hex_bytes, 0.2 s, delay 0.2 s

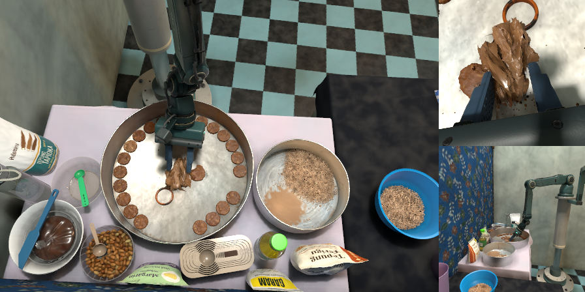R -87 742 246, -8 81 -59, -99 0 14, 39. Camera 1262, 2 93 38, 100 -2 0

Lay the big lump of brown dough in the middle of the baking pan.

800800800800800800A65
